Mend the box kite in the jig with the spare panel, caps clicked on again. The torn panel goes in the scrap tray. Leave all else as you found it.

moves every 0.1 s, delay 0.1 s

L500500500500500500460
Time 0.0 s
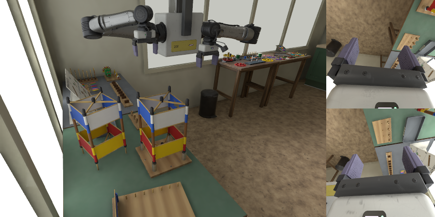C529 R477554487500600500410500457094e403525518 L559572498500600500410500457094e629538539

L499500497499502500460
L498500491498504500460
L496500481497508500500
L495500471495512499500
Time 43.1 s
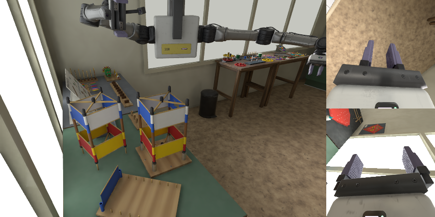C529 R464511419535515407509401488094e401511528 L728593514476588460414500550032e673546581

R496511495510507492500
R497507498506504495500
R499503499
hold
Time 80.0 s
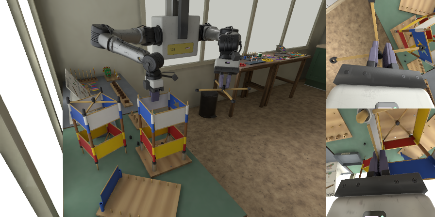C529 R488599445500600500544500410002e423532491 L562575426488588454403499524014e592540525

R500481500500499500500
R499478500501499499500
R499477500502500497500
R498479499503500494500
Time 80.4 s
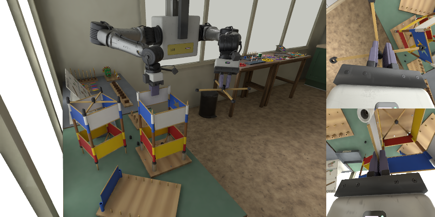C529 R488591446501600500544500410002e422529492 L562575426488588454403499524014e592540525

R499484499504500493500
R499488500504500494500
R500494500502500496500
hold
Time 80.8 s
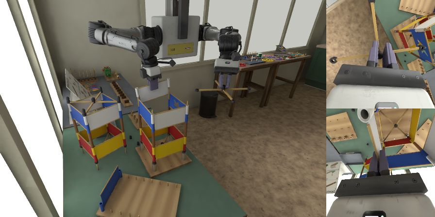C529 R488584445510599505544500410002e420529493 L562575426488588454403499524014e592540525

hold
R499500501500498501500
R498500503500495501500
R497502506499491502500
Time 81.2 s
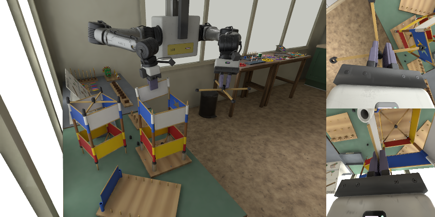C529 R487584445510599506545500411002e419529494 L562575426488588454403499524014e592540525

R495504508499488503500e496498503
R495509508497487505500e499498501
R496514507495489507500
R498519505496493506500
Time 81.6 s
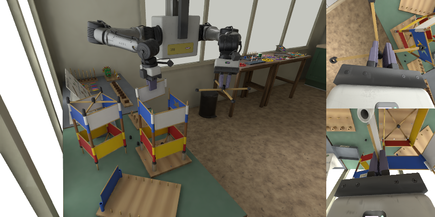C529 R486585448505600504559501419002e418528494 L562575426488588454403499524014e592539525

R499522502497496504500
R500522500
R500520500
R500515500499500501500
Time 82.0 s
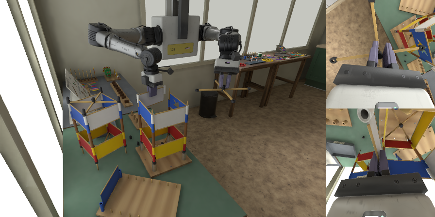C529 R485595450498600500565501424002e419531493 L562575426488588454403499524014e592540525

R500511500499500501524
R500506500
hold
hold
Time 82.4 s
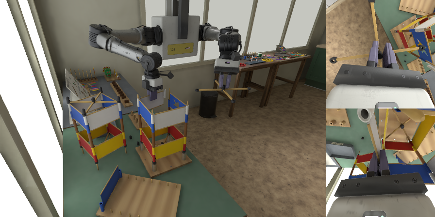C529 R485599450498600499565501424007e420532493 L562575426488588454403499524014e592540525

hold
hold
hold
hold
R500493500
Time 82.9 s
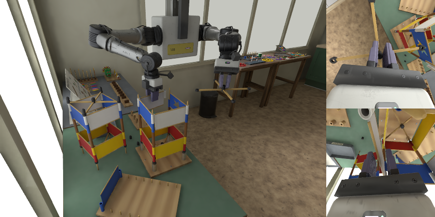C529 R485599450498600499565501424026e420532493 L562575426488588454403499524014e592540525

R501484500
R501471498500502500500e500487502
R503462494499504500500e503483501
R511467479499506499500
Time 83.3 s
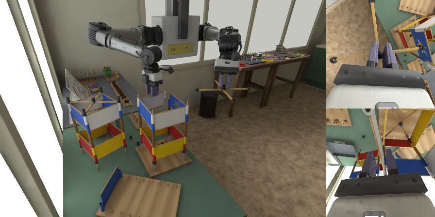C529 R485591449498600499563501422026e419530493 L562575426488588454403499524014e592540525

R520480463500508499500
R525491454500508499500
R526497452500507499500e546496478
R526500452499507499500
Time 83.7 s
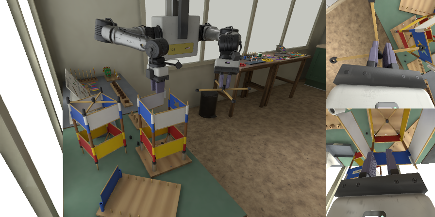C529 R492583436499600499555500417026e430526488 L562575426489588454403499523014e592540525

R525502452499507499500
R523509456499507499500
R520515463499506499500
R512518477
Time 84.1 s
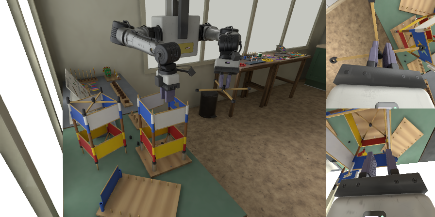C529 R504585414500600499545499411026e451528479 L562575426488588454403499523014e592539525

R505517490499501500500
R500511497
hold
hold
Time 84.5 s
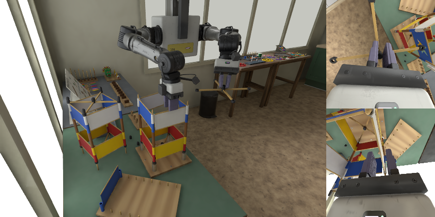C529 R506590410501600498544498410026e460533477 L562576426488588454403499524014e592539525

hold
R500505500
R500510500e503503498
R500515500501500500500e504504499
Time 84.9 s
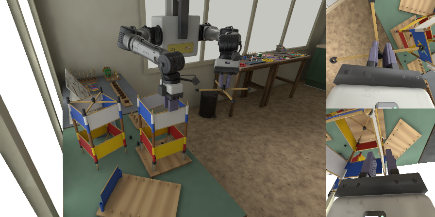C529 R506591410501600498544498410026e459533477 L562575426488588454403499524014e592539525

R501516499
R501516500
R501512500
R500507500501500501500
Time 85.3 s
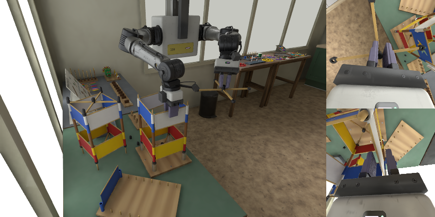C529 R506597409501600499544499410026e461536477 L562575426488588454403499524014e592539525

hold
R500500500500500500500
R499500500500500500474
R499500500500500500500
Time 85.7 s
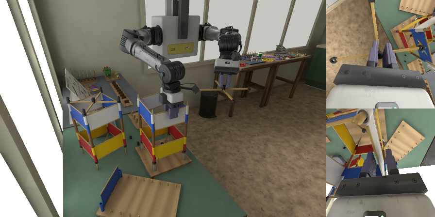C529 R506599410500600499544499410026e462537477 L562575426488588454403499524014e592539525

hold
hold
hold
hold
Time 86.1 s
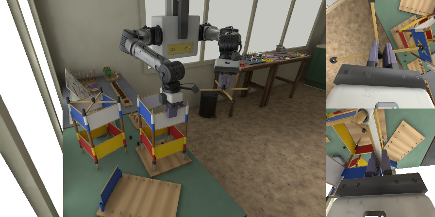C529 R506599409500600499544500410009e462537477 L562575426488588454403499524014e592539525

R500498500
R500493500
R500486500
R500480500
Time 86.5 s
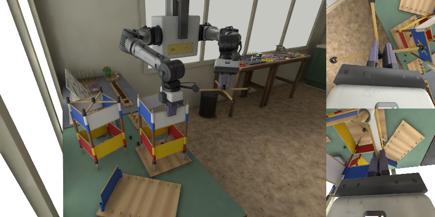C529 R506598410500600499544500410002e462537477 L562575426488588454403499524014e592539525

R500477500
R499478500502500497500
R499479499504500494500
R498484499504500493500
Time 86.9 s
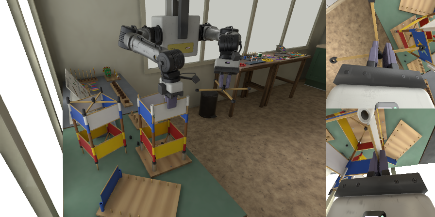C529 R506588410503600501544500410002e460533477 L562575426488588454403499524014e592539525

R499489500503500493500
R499495500
R500498500
L500500500
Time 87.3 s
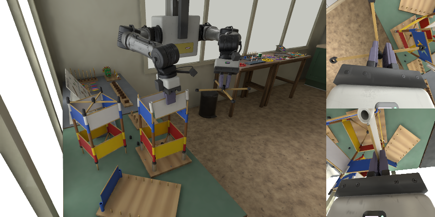C529 R505584409511599505544500410002e459532477 L562575426488588454403499524014e592539525

hold
hold
R500501499501502500500
R501501497501505500500
R502503494500509502500e510498500
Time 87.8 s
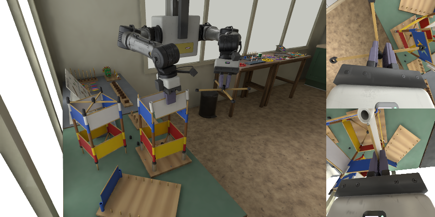C529 R505584409510599505543500410002e460533477 L562576426488588454403499524014e592539525

R503505492499513503500
R504509492498513506500
R503514493497511508500
R503519496498507507500
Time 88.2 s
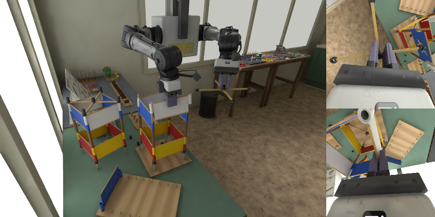C529 R506585407508600503529501404002e465533477 L562576426488588454403499524014e592540525

R501521498499503504500
R500522499500501502500
R500520499
R501515500499500501500
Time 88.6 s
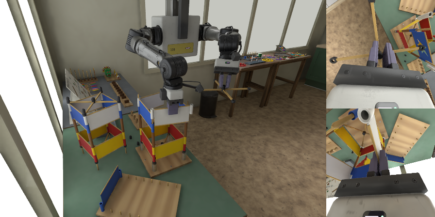C529 R507595405499600501521501402002e469537476 L562575426488588454403499524014e592539525

R501511501499500502524
R500506500
hold
hold
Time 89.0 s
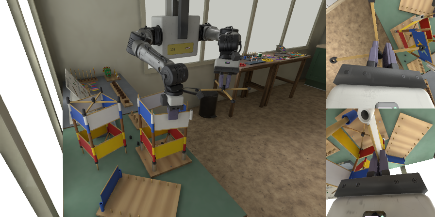C529 R507600405497600500521501402006e470540476 L562576426488588454403499524014e592539525

hold
hold
hold
hold
R499493500
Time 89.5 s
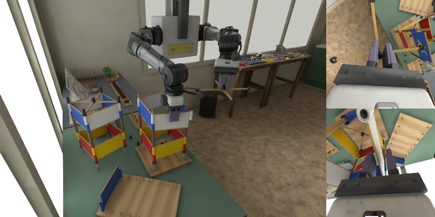C529 R507600405497600500521501402026e470540476 L562576426488588454403499524014e592540525

R500485500
R500477500500504500500
R500473500500508500500e500483501
R500477502500513500500
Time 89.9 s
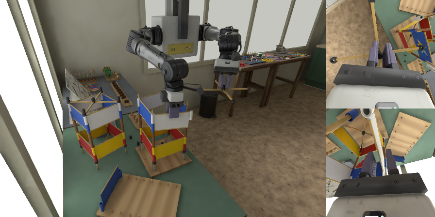C529 R507594405497600500519501402026e470537476 L562576426488588454403499524014e592540525

R501482504500517500500
R502487507500519500500
R502490509500520499500
R503492512500520499500
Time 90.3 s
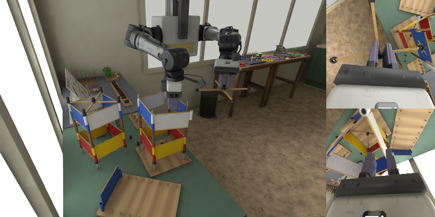C529 R508586407497600500495500400026e468531477 L562575426488588454403499524014e592540525

R503494515501519499500
R504496518501519500500e486488504
R505498520500519500500
R505500521500519499500
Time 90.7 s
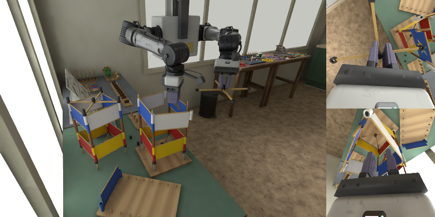C529 R509583413499600501467501406026e462527478 L562575426488588454403499524014e592540525

R505501521500519499500
R505500520500519500500
R505499520501519500500
R505500520501519499500e490492504
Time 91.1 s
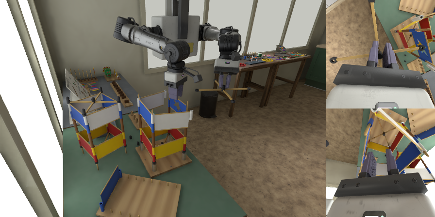C529 R512583422499600501442500419026e456524479 L562576426488588454403499524014e592540525

R505501521500520499500e490491504
R504502520500520500500e492493503
R504504517500519499500e492496503
R504508516500517499500e495500501
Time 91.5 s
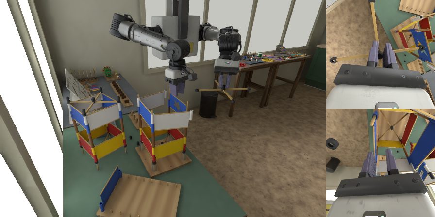C529 R513583430501600501423501436026e452521481 L562575426488588454403499524014e592539525

R503512514501514500500e497500501
R502515509501508500500
R502515504
R500510502
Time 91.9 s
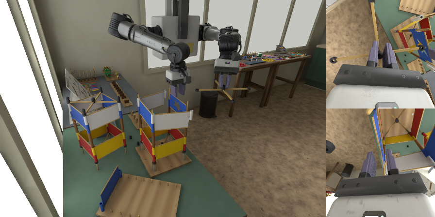C529 R515587436501600501410502456026e450521481 L562575426488588455403499524014e592539525

hold
hold
hold
R500505499
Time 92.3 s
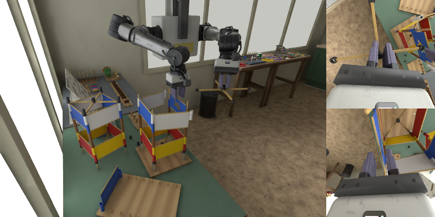C529 R515591437501600502410502456026e450522481 L562575426488588454403499524014e592540525

R500510499499500500500
R500515499499500501500
R500517499499499501500
R500516499499499501500
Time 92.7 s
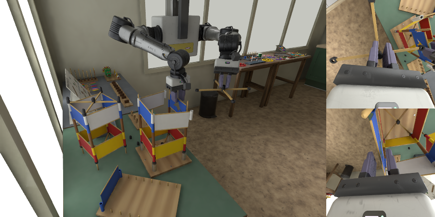C529 R515595436501600501410501456026e450524480 L562576426488588454403499524014e592540525

R500512499
hold
R499502499
hold
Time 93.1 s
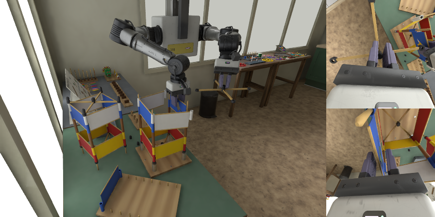C529 R515600436500600500411500455026e451526480 L562575426488588454403499524014e592540525

R500500500500500500474
hold
hold
hold
hold
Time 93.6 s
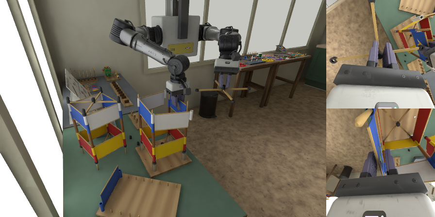C529 R515600436500600500411500455018e451526480 L562575426488588454403499524014e592540525

hold
hold
hold
R500496500
